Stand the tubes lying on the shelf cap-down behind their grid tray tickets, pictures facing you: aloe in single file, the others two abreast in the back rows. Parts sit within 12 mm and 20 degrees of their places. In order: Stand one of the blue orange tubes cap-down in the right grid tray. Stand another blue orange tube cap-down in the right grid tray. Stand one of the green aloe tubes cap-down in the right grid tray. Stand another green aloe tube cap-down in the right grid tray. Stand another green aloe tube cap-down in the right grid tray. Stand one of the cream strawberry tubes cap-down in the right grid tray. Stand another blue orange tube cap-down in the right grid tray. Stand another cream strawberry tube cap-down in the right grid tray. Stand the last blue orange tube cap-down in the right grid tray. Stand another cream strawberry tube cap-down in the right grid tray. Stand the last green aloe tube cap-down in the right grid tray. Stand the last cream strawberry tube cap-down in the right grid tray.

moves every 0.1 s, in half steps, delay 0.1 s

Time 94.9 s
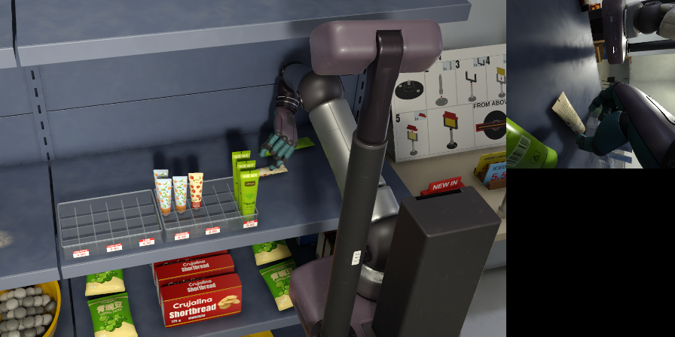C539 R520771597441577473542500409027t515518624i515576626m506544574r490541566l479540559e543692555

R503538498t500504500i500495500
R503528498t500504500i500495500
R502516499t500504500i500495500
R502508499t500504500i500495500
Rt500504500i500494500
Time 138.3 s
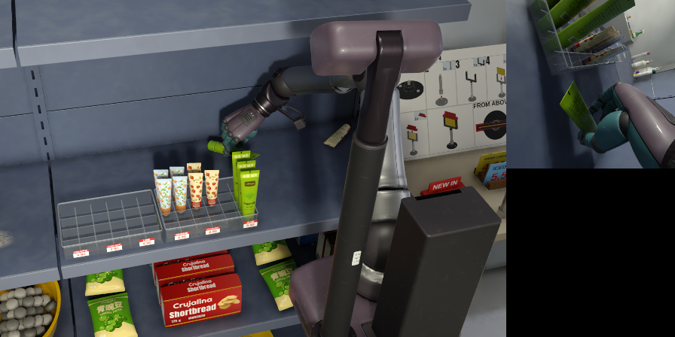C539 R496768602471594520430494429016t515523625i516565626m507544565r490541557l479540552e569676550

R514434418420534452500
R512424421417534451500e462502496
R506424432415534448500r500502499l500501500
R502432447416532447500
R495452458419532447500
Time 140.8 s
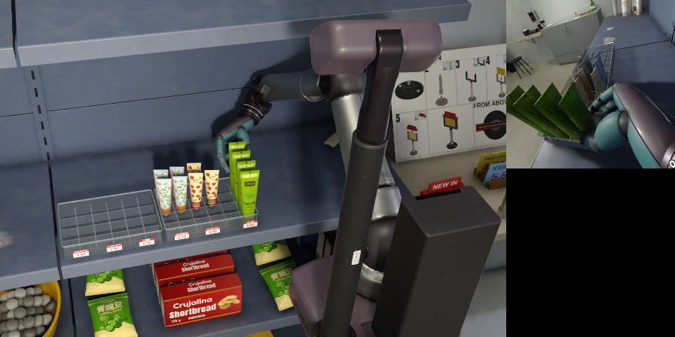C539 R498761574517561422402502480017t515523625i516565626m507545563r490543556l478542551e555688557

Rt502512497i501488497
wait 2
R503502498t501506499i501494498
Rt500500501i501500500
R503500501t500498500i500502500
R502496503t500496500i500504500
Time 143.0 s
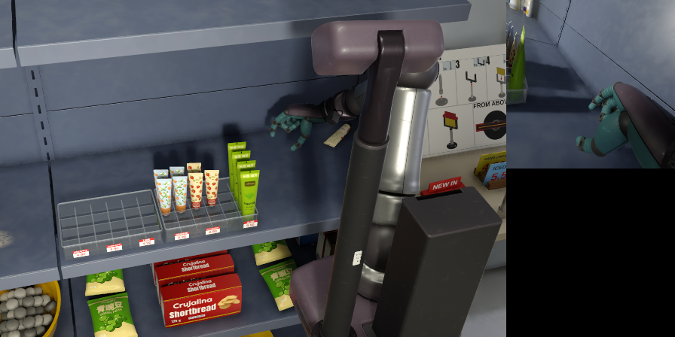C539 R532761607462593502419466548032t515514625i515580625m506544574r490540566l478539560e583663532

R609522590549538447500
R607518591539526442500
R606516592531516440500
R599516589522506438500
R590518582515502441500
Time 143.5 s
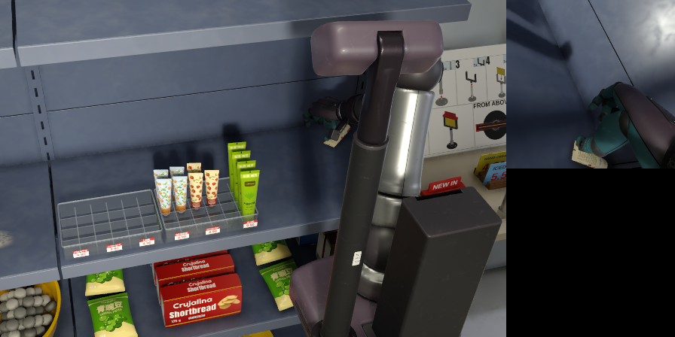C539 R559766629506591541422478559032t515514625i515580625m506544574r490540566l478539560e583663531

R569520563508500450500
R543520541504500462500
R522514519502500477500
hold
hold
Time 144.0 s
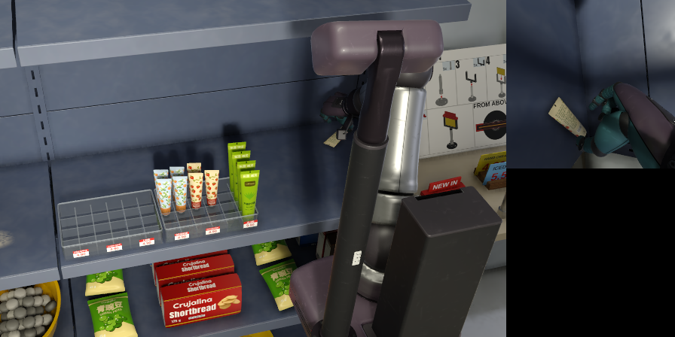C539 R571770639531584545419499558032t515514625i515580625m506544574r490540566l478539560e581666537

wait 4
R499500498
hold
hold
R499500498
hold
hold
hold
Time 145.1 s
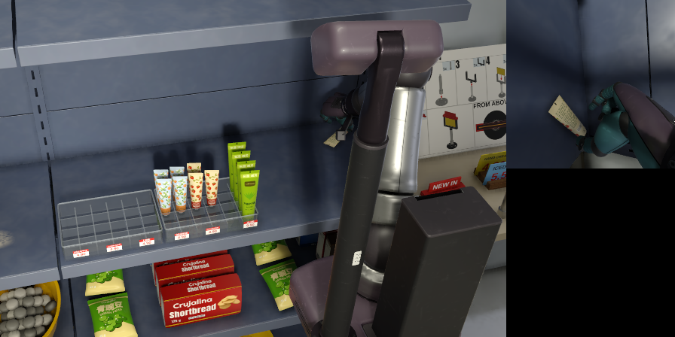C539 R571770639532583545419500558032t515514625i515580625m506544574r490540566l478539560e581666537

R502514496t500505500i499495500
R502530496
R503542498t500505500i500495500e500516526
R502540499t500504500i500495500e482516528
R500532500t500504500i500495500e472514523
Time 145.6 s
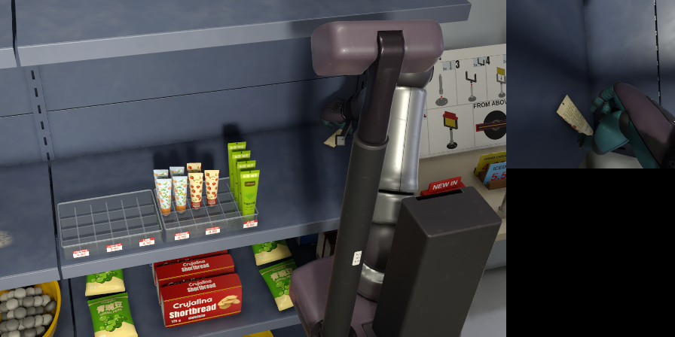C539 R571775639532583545419500558025t515520625i515575625m506544574r490540566l478539560e582667539

R499522498t500504500i500495500e474510514
Rt500504500i500494500e482508509
Rt500505500i500494500
R502500499t500505500i500494500
Rt500505500i500494500
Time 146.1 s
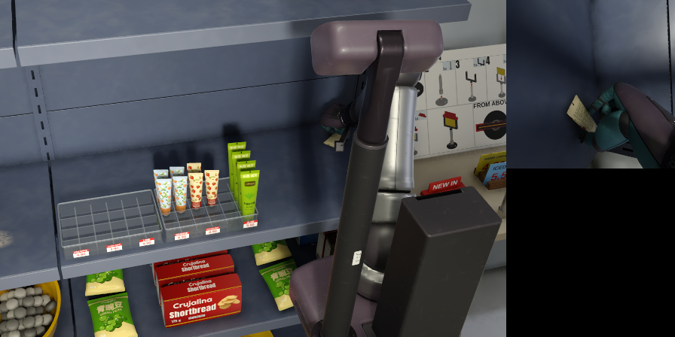C539 R571779639532583545419500558014t515526625i515566626m506544574r490540566l478539560e578669542

Rt500503499i500496499
Rt501507498i501492498m500500499r500500498l501500498
Rt502512496i502489496m500500497r500500497
R502496499r500500497l501500497
R501490497t501512497i501488497m500500497r500500497
R501480497500498500500m500500497r500500497l501500497
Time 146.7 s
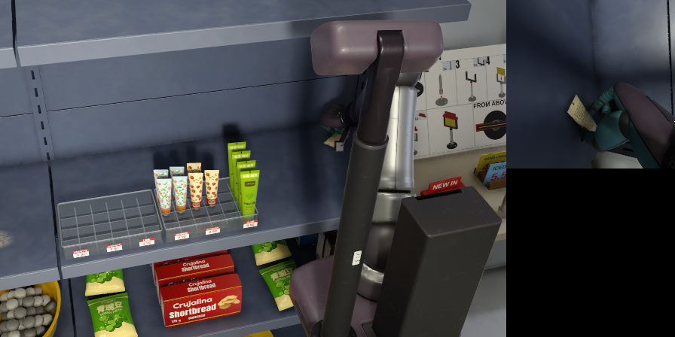C539 R571778639532583545419500558011t515528624i515564625m506544571r490540562l479539557e578669542

R498466497500494507500t500508499i501492498m500500497r500500497
R492458491498490515500t500505500i501495499m500500497r500500497l500500498
R468456475492480531500t500505499m500500497r500501498l500501499
R439462453482470542500t500506499
R414470436472462546500r499502500l500501500
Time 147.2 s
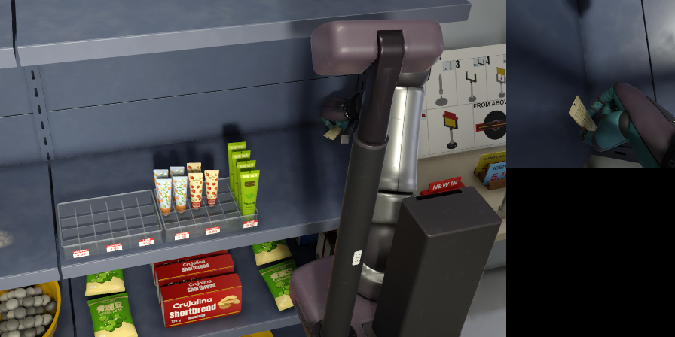C539 R566771636516588545414490550012t515527625i515564626m506544566r490541559l479540554e582666538

R403476426463460542500t501507498i501494498
R397480421457458537500t501509498i501492498r500501499l500501499
R395482420451456531500t501510498i501491498m500501499r500501498
R394482418448454526500t501510497i501490497m500501498l500501498
R393480421445452521500t501511497i502488496m500501498r500501498
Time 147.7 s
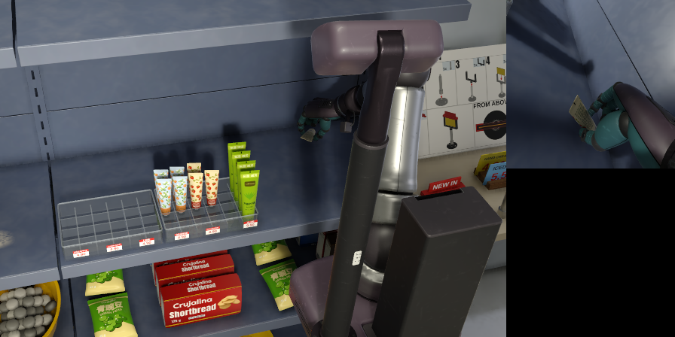C539 R546768622485597521407479531012t515528624i515565626m506544565r490542558l478541553e581666538

R391480422441452516500t501512497e462530541
R390478423441454511500m500500499l500500499
R388476424439456508500i501489497
R386472425438460504500t501510498i501491498
R387470427438464499500t501511497i501490497
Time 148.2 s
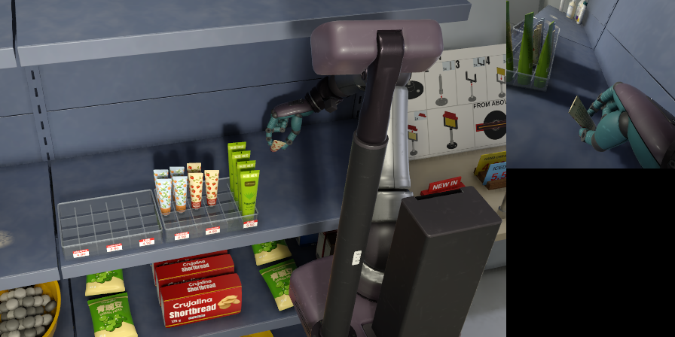C539 R523763605476594474403477509012t515528624i516564625m506545563r490543556l478542551e574672546

R386470428439468494500t500510498
R385470426441472490500t500508498i501491498
R385470426445476485500i501493498e425548527
R385470424448480481500t501505499i501495499m500500501r500500501l501500501
R387472420453484478500m500499502r500499502l501499502
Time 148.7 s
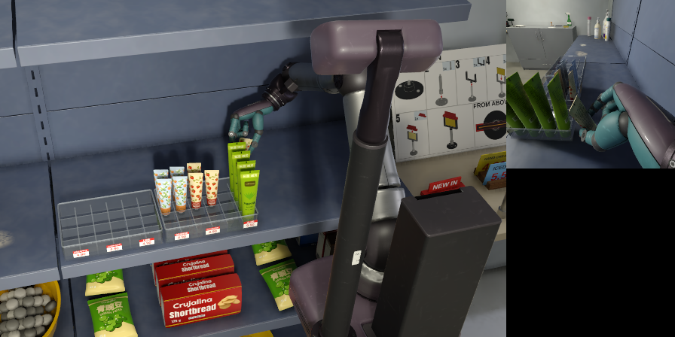C539 R500757589491575435401484496012t515528624i515564625m506545563r490543556l478542551e562682554

R400478417459490476500m500499503
R416484416464494478500r500499502
R444490427474496481500
R469496444483498487500
R489498467
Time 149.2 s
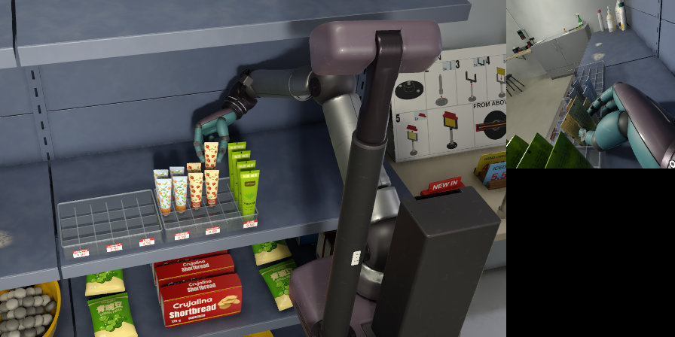C539 R482753571507555416400499491012t515527624i516565626m506544566r490541559l479541553e549686553

hold
hold
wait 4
R504498500
hold
hold
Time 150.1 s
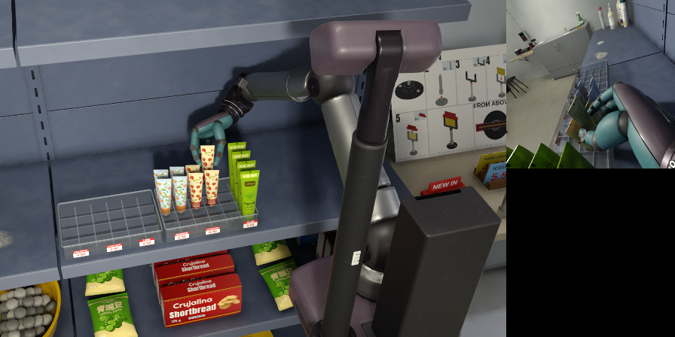C539 R481753569507553416400500492012t515527624i516565626m506544566r490541559l479541553e548686553

R504510500499500498500
R506522501
R505534504
R503540505
R502544503
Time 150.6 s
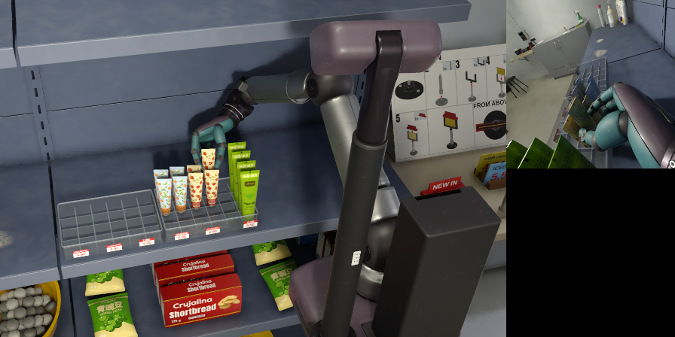C539 R482757570507553415400501492012t515527624i516565626m506544566r490541559l479541553e548688554

R502546503e487526513
R504540502
R504530502
R503518501
hold
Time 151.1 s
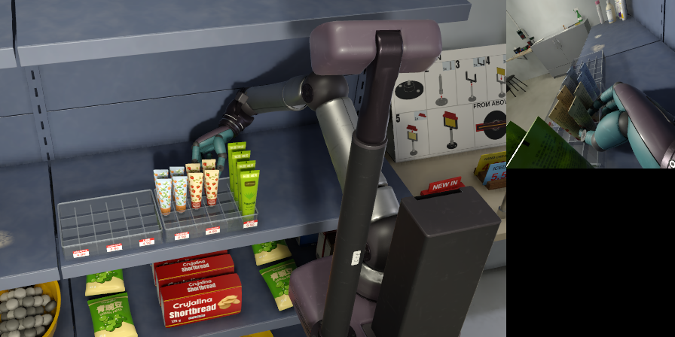C539 R482765571507553415400501492012t515527624i516565626m506544566r490541559l479541553e546692556

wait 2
Rt500504499i500496499m500500501l500500501
R502500499t500501500i500499500l500500501
R503500501t500499500i500501500m500500499l500500499
R504498502t500497500i500503500m500500499l500500499
R504494507t500495500i500505500
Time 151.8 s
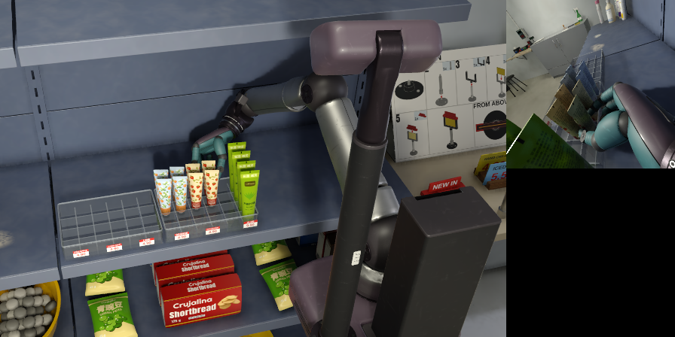C539 R482765571507553415400501492014t515526625i516566626m506544566r490541559l478541553e546693557

R503488512t500486500i500515500m500499503r500500502l500500502
R501480523t500489500i500513500m500500506r500499505
R502474537503502501500i500508500m500500506l501498503
R514464548517502501500m500501505r500499503l501498503
R531456556534500502500m500500503r500500502l501499503
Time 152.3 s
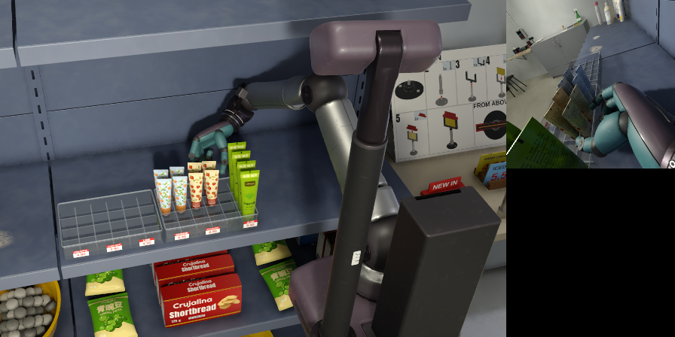C539 R482762577507555416400501492034t515513625i516581626m506543572r490540564l479539556e547694558

R552446564560498505500
R570442569575496507500r500500501l500500502
R582440569578496507500
R582444562569496508500
R567458545554498506500
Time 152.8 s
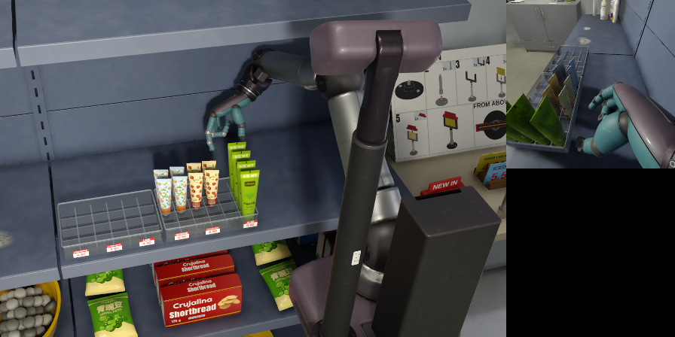C539 R493753590505584446400501491034t515513625i516581626m506543574r490540566l479538559e552681551

R546472528538500504500
R525486513523502502500
hold
hold
hold
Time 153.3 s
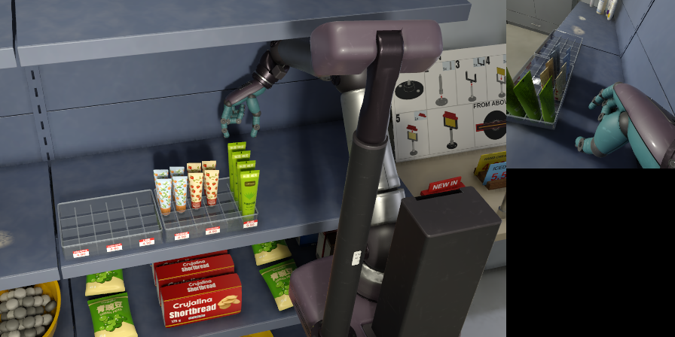C539 R501749596503594466400500492034t515513625i516581626m506543574r490540566l479538559e558672543

hold
hold
hold
R501498497
Re492500498
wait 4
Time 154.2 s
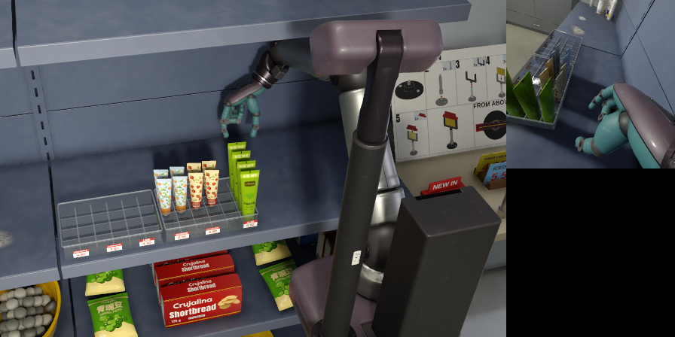C539 R500749596503594466400500492034t515513625i516581626m506543574r490540566l479538559e557672542

hold
hold
hold
hold
hold
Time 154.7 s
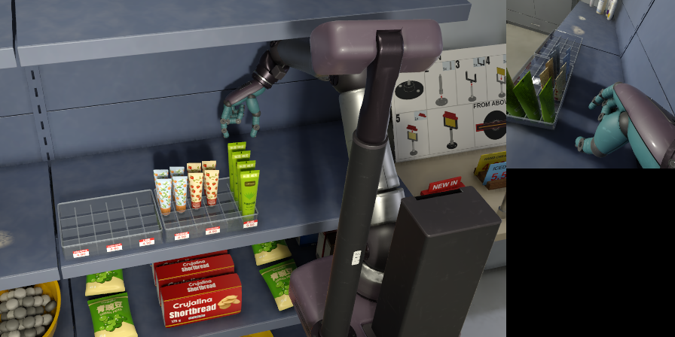C539 R500749596503594466400500492034t515513625i516581626m506543574r490540566l479538559e557672542

hold
hold
hold
hold
hold
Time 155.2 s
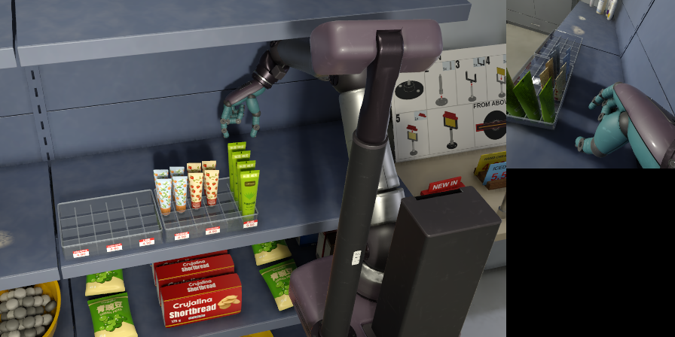C539 R500749596503594466400500492034t515513625i516581626m506543574r490540566l479538559e557672542

done
